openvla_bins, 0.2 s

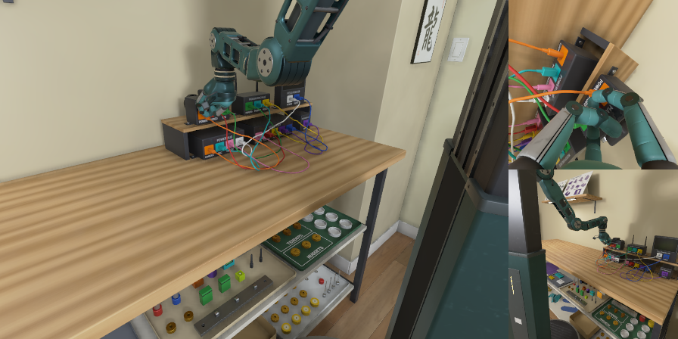R -148 -178 909, -44 46 77, -48 -85 23, 12, tips 0 29 105, 6 3 147, -6 3 147. Base. Camera 370, 1 -91 -42

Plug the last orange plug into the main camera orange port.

128 128 128 128 128 128 49 128 129 128 141 136 134 115 136 134 128 128 128
